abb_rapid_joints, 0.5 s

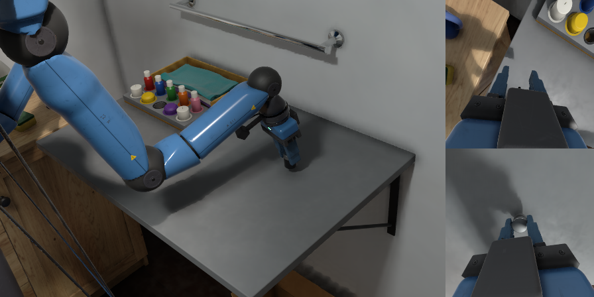R joints 18 14 97 0 -98 0, 543 -370 56, 23 -8 -97, -32 -95 0, 31. L joints 13 -12 132 0 -99 0, 410 289 92, 36 8 -93, 22 -98 0, 46. Torso joints 687. Base. Camera -323 -1035 846, 57 59 -57, 65 -75 -12
T_ROB_R: MoveAbsJ [18.4,14.3,97.5,-0.1,-97.8,0.2], vmax, fine, tool0;
T_ROB_R: g_MoveTo 30.7;
T_ROB_L: MoveAbsJ [12.6,-11.6,132.4,-0.1,-99.0,0.2], vmax, fine, tool0;
T_ROB_L: g_MoveTo 45.6;
Set_torso [687.3];
Set_base [0.0,0.0,0.0];

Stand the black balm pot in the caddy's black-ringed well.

T_ROB_R: MoveAbsJ [12.1,14.4,106.0,-0.1,-106.2,0.1], vmax, fine, tool0;
T_ROB_R: g_MoveTo 24.6;
Set_base [0.1,0.2,0.0];
